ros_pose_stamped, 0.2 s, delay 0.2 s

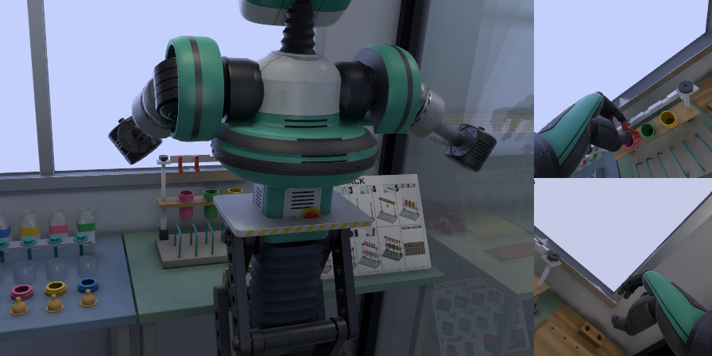R 510 -335 356, 40 7 -91, 90 16 41, 38, tips 15 20 124, 24 73 126, 7 73 125, -9 40 66, -21 39 60. L 549 20 330, -2 -2 -100, -100 -1 2, 4, tips 15 -32 124, 16 -58 126, 7 -44 65, -10 -42 57, -22 -41 52. Base. Camera -944 391 724, 89 -33 -31, -32 -94 6
right_pose: {position: {x: 0.5100, y: -0.3350, z: 0.3562}, orientation: {x: 0.628, y: 0.750, z: 0.159, w: 0.133}}
right_gripper: {position: 0.0381}
right_thumb: {thumb_x: 0.0145, thumb_y: 0.0202, thumb_z: 0.1241}
right_index: {index_x: 0.0236, index_y: 0.0733, index_z: 0.1259}
right_middle: {middle_x: 0.0067, middle_y: 0.0734, middle_z: 0.1254}
right_ring: {ring_x: -0.0095, ring_y: 0.0400, ring_z: 0.0659}
right_little: {little_x: -0.0210, little_y: 0.0393, little_z: 0.0595}
left_pose: {position: {x: 0.5491, y: 0.0201, z: 0.3299}, orientation: {x: 0.709, y: -0.705, z: -0.001, w: 0.013}}
left_gripper: {position: 0.0042}
left_thumb: {thumb_x: 0.0149, thumb_y: -0.0320, thumb_z: 0.1243}
left_index: {index_x: 0.0158, index_y: -0.0579, index_z: 0.1257}
left_middle: {middle_x: 0.0066, middle_y: -0.0444, middle_z: 0.0650}
left_ring: {ring_x: -0.0103, ring_y: -0.0424, ring_z: 0.0572}
left_little: {little_x: -0.0215, little_y: -0.0408, little_z: 0.0522}
base: {forward: 0.0000, left: 0.0000, turn_left: 0.000}

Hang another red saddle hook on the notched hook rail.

right_pose: {position: {x: 0.5098, y: -0.3348, z: 0.3560}, orientation: {x: 0.628, y: 0.750, z: 0.159, w: 0.133}}
right_gripper: {position: 0.0382}
right_thumb: {thumb_x: 0.0147, thumb_y: 0.0202, thumb_z: 0.1241}
right_middle: {middle_x: 0.0066, middle_y: 0.0740, middle_z: 0.1254}
right_ring: {ring_x: -0.0095, ring_y: 0.0399, ring_z: 0.0659}
right_little: {little_x: -0.0208, little_y: 0.0393, little_z: 0.0596}
left_pose: {position: {x: 0.5691, y: 0.0253, z: 0.3246}, orientation: {x: 0.709, y: -0.705, z: 0.002, w: 0.014}}
left_gripper: {position: 0.0000}
left_thumb: {thumb_x: 0.0154, thumb_y: -0.0392, thumb_z: 0.1225}
left_index: {index_x: 0.0170, index_y: -0.0492, index_z: 0.1229}
left_middle: {middle_x: 0.0065, middle_y: -0.0443, middle_z: 0.0652}
left_ring: {ring_x: -0.0105, ring_y: -0.0427, ring_z: 0.0571}
left_little: {little_x: -0.0211, little_y: -0.0408, little_z: 0.0521}
base: {forward: 0.0000, left: 0.0001, turn_left: 0.000}
